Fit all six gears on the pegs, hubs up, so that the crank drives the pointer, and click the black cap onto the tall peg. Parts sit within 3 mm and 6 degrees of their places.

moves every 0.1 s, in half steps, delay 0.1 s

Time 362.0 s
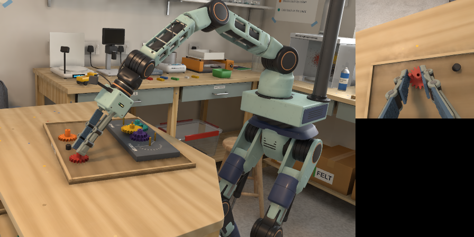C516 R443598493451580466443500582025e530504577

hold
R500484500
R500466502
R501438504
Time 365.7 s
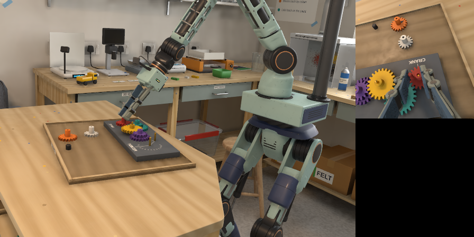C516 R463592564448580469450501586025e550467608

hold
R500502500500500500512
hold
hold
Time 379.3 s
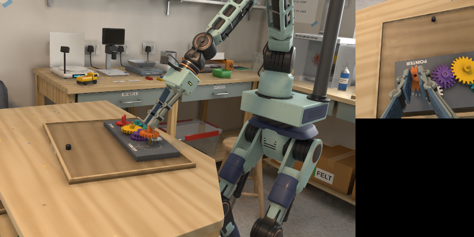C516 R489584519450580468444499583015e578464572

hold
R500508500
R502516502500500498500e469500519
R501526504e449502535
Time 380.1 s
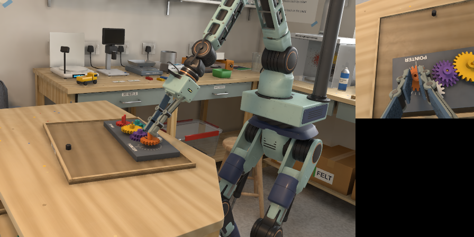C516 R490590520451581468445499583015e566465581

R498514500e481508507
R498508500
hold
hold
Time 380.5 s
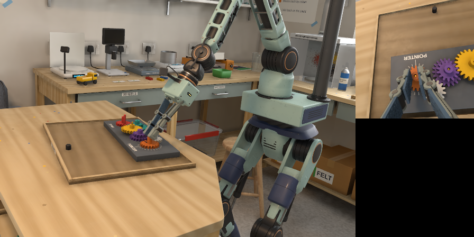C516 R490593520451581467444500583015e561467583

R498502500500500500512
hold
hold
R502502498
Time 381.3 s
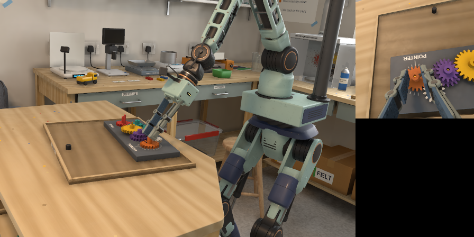C516 R489592520451581467444500583027e562466583

R475478494e509500492
R465486498500502500500e470504525
R462484500e456504542
R464484500500500500504
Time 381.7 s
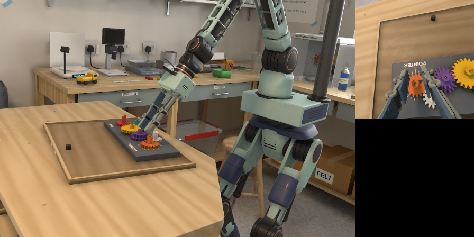C516 R485587519450581468445499583027e565465582

R446490495500500500500
R414494492500502500500
R393500494500504500500
R391502494
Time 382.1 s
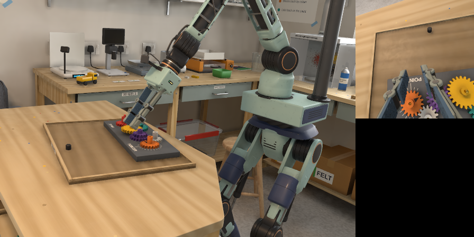C516 R472584518450581468446499584031e552470590

R391502492498502502500
R391506492
R403516492498502502500
R422526495
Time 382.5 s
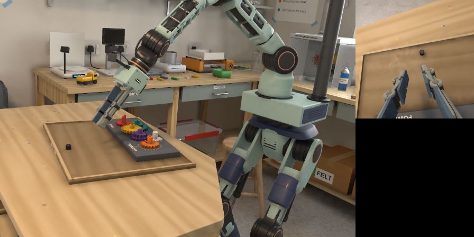C516 R446586516450581469448500585031e532488595

R448526494498502502500
R471522495
R487512496
R496504499
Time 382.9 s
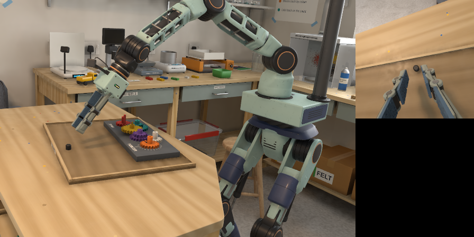C516 R436590515449581469449500586031e528496594

hold
hold
R491514493
R482530489
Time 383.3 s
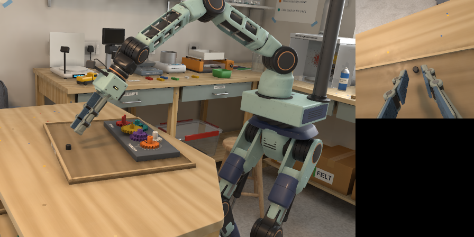C516 R435591515449580469449500586031e527498593

R477542486
R477538486
R482530489
R487520492
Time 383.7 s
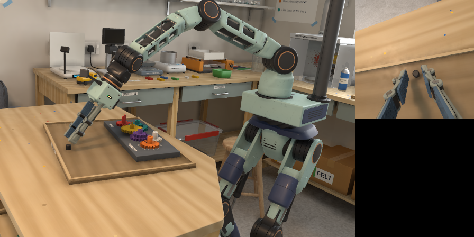C516 R431598513449580469449500586031e524505590

R493508495
hold
hold
R500500502500500500469
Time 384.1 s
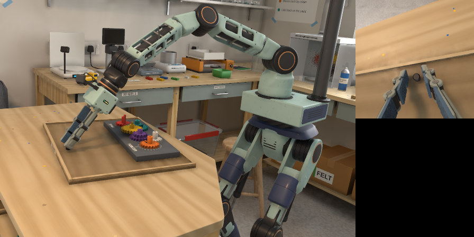C516 R429601511449580469449500586031e523509589

hold
R500500500
hold
hold
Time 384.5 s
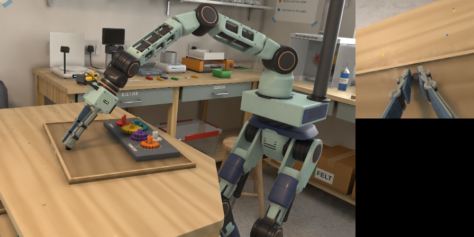C516 R429601512449580469449500586015e523508589

hold
hold
hold
R500484500
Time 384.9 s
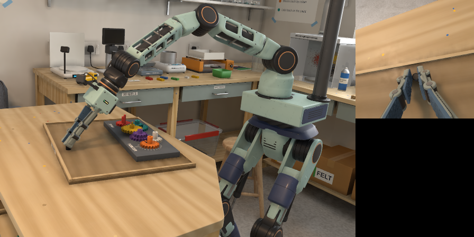C516 R429601511449580469449500586014e523508589

R500464500
R505434503
R512420510
R537430526
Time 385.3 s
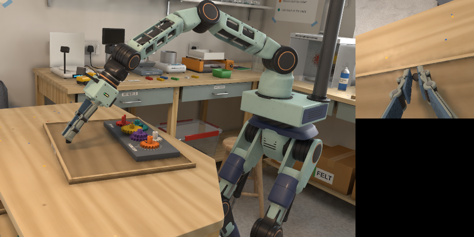C516 R429594512449580469449500586014e524504590

R561456549500502500500
R577480560
R582496565502502498500
R584504565501504496500
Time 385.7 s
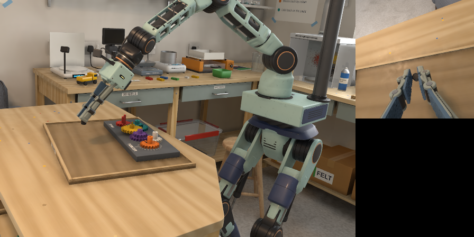C516 R441582521447579469449500586014e533486597

R584502563
R584502563502502498500
R581502561
R572504553502502498500
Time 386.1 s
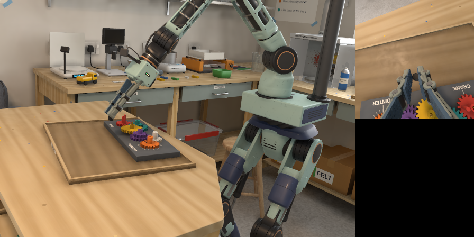C516 R461582537448580470451500587014e552467600

R558508541
R537514526502502498500
R521514515
R509510507
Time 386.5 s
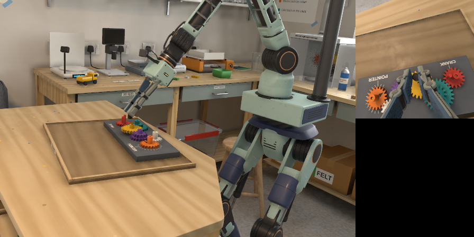C516 R472584545448580471452500588014e560463596

hold
hold
hold
R500506500
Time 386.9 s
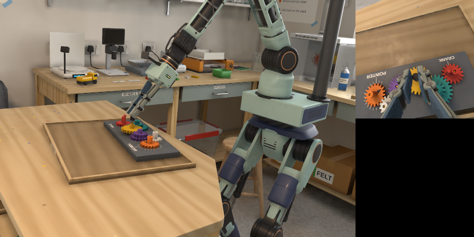C516 R472584545448581472452500588014e560463595

R500512498
R500514498
R500514498
R500520500
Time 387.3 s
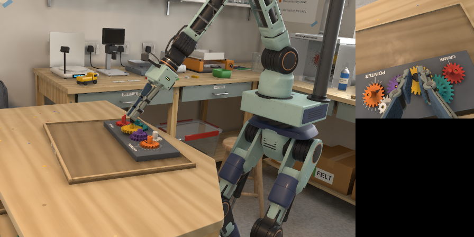C516 R472587545448581472452500588014e561464590

R500518498
R500516498
R500518498
R500518498500500498500
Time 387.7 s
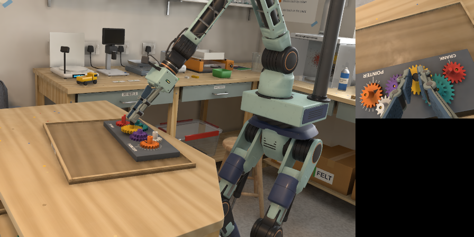C516 R472588545447580472452500588014e562465585

hold
R500512498
R500506498
R500500498
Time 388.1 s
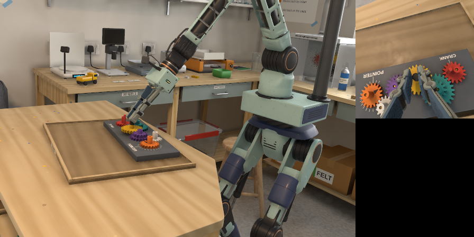C516 R472588545447580472453500588014e562465586

R500496498
hold
R500494498
hold
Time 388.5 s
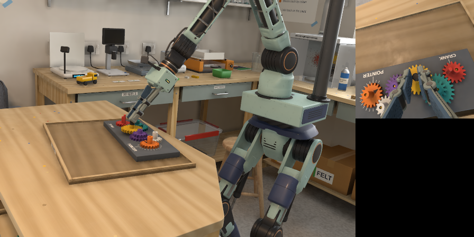C516 R472588545448581472453500588014e561464588

hold
hold
R500494500500500502513
hold
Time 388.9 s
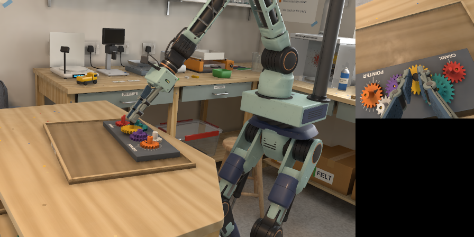C516 R472588545448581472452500588014e561464589

R502498502
hold
R500502502500500498500
R502492502
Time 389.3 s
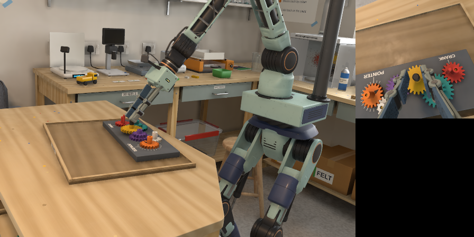C516 R472588545448580472452500588028e561464589

R500476502
R507460503
R510442509
R520434513500500500540
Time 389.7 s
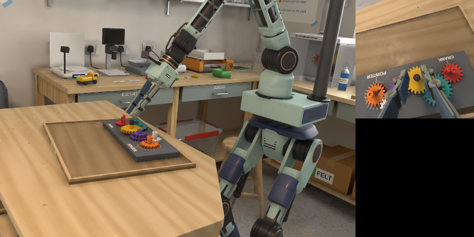C516 R473582545448581472453500588028e560462598

R537434518500500500540
R553436526500500500540
R555446527500500498532
R546460523
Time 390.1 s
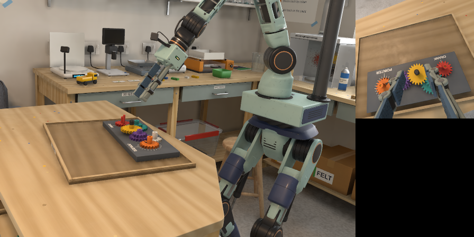C516 R480567549447580472453500588050e571455612

R531474517
R518486509
R509496503
R502498500
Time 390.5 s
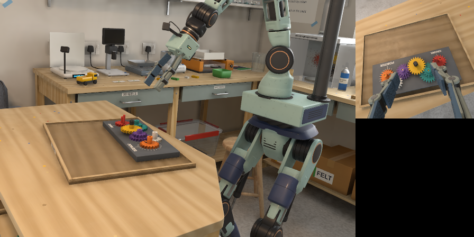C516 R488560553448580472453501588070e581452616

hold
hold
hold
hold
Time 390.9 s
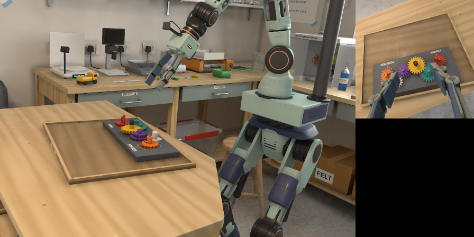C516 R488560553448581472453501588070e581452616

hold
hold
hold
hold
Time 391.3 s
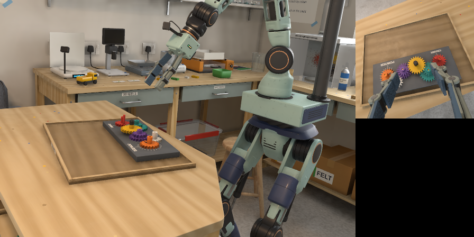C516 R488560553448581472453501588070e581452616

hold
hold
hold
hold
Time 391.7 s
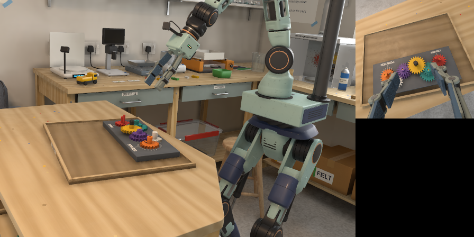C516 R488560553448581472453501588070e581452616

done
